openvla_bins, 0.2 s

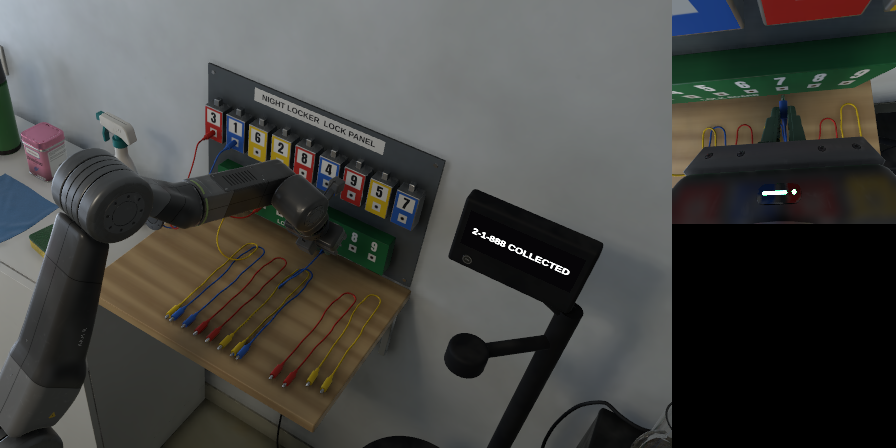R -24 47 1359, 16 37 92, 85 41 -32, 10. Base. Camera 1858, 12 -75 -65

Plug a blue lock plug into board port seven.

130 126 131 128 128 128 0 128 128 128
